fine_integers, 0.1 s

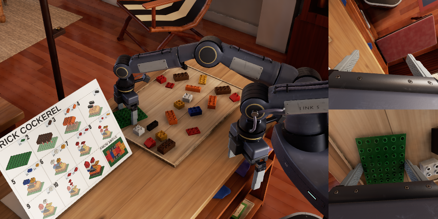R 573 -564 21, 0 0 -100, -20 98 0, 96. L 444 40 268, 0 0 -100, 0 100 0, 110. Base. Camera 929 653 1084, -30 -71 -64, -92 38 1
57315,-56427,2083,3224,-31241,-66,9589,44379,4037,26844,1,-31397,-23,11000,0,0,0

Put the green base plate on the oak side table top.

57227,-56438,2033,3233,-31307,-18,5956,44368,4054,26849,0,-31407,-8,11000,1,-3,6
